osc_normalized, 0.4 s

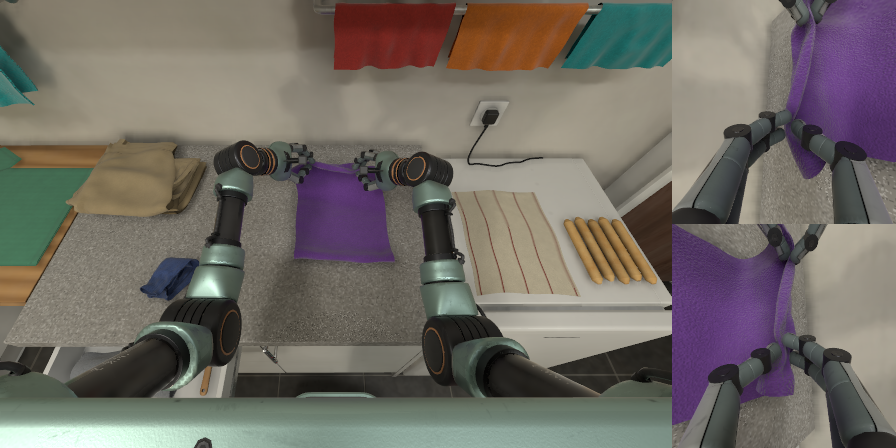R 679 -64 256, 63 49 -60, 69 0 72, 3, tips 0 -11 146, 12 7 147, -12 12 147. L 703 76 262, 62 -50 -60, -69 0 -72, 1, tips 0 16 145, 12 0 146, -12 -5 147. Base. Head 0 56. Camera 125 0 829, 55 0 -83, 0 -100 0

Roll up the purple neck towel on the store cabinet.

[0.134, -0.004, -0.141, -0.005, -0.003, -0.006, 1.00, 0.000, 0.021, -0.013, 0.000, -0.012, -0.012, 0.000, -0.014, -0.007, 0.146, -0.003, -0.156, 0.008, 0.000, 0.008, 1.00, 0.000, 0.000, 0.000, 0.000, 0.000, -0.006, 0.000, 0.000, 0.000, 0.000, 0.000, 0.000, 0.000, 0.000]
